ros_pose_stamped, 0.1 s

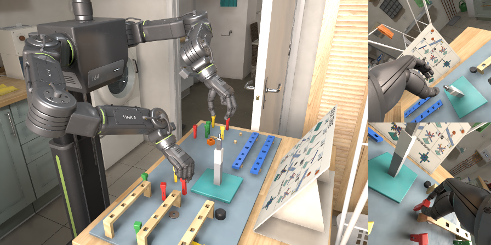R 517 -152 935, 0 0 -100, 99 -14 0, 6, tips 13 25 104, 13 50 105, 6 37 59, -8 34 53, -17 33 48. L 586 -38 1120, 0 -1 -100, -100 5 0, 31, tips 13 -17 104, 20 -61 105, 5 -61 105, -8 -34 55, -18 -32 50. Base. Camera 860 -811 1476, -41 80 -43, 89 45 -2
right_pose: {position: {x: 0.5171, y: -0.1525, z: 0.9347}, orientation: {x: 0.754, y: 0.657, z: 0.002, w: 0.001}}
right_gripper: {position: 0.0065}
right_thumb: {thumb_x: 0.0130, thumb_y: 0.0245, thumb_z: 0.1038}
right_index: {index_x: 0.0134, index_y: 0.0502, index_z: 0.1050}
right_middle: {middle_x: 0.0055, middle_y: 0.0370, middle_z: 0.0593}
right_ring: {ring_x: -0.0084, ring_y: 0.0340, ring_z: 0.0528}
right_little: {little_x: -0.0175, little_y: 0.0326, little_z: 0.0483}
left_pose: {position: {x: 0.5863, y: -0.0382, z: 1.1201}, orientation: {x: 0.690, y: -0.724, z: 0.004, w: 0.006}}
left_gripper: {position: 0.0314}
left_thumb: {thumb_x: 0.0129, thumb_y: -0.0171, thumb_z: 0.1044}
left_index: {index_x: 0.0204, index_y: -0.0610, index_z: 0.1051}
left_middle: {middle_x: 0.0053, middle_y: -0.0612, middle_z: 0.1050}
left_ring: {ring_x: -0.0080, ring_y: -0.0341, ring_z: 0.0550}
left_little: {little_x: -0.0178, little_y: -0.0325, little_z: 0.0499}
base: {forward: 0.0000, left: 0.0000, turn_left: 0.000}

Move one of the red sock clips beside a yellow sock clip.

right_pose: {position: {x: 0.4611, y: -0.1250, z: 0.9411}, orientation: {x: 0.706, y: 0.708, z: 0.002, w: 0.001}}
right_gripper: {position: 0.0000}
right_thumb: {thumb_x: 0.0140, thumb_y: 0.0364, thumb_z: 0.1010}
right_index: {index_x: 0.0152, index_y: 0.0386, index_z: 0.1012}
right_middle: {middle_x: 0.0055, middle_y: 0.0370, middle_z: 0.0570}
right_ring: {ring_x: -0.0084, ring_y: 0.0340, ring_z: 0.0512}
right_little: {little_x: -0.0170, little_y: 0.0326, little_z: 0.0475}
left_gripper: {position: 0.0311}
left_thumb: {thumb_x: 0.0133, thumb_y: -0.0170, thumb_z: 0.1045}
left_index: {index_x: 0.0208, index_y: -0.0615, index_z: 0.1052}
left_middle: {middle_x: 0.0059, middle_y: -0.0612, middle_z: 0.1046}
left_ring: {ring_x: -0.0081, ring_y: -0.0341, ring_z: 0.0551}
left_little: {little_x: -0.0173, little_y: -0.0325, little_z: 0.0495}
base: {forward: 0.0000, left: 0.0001, turn_left: 0.000}
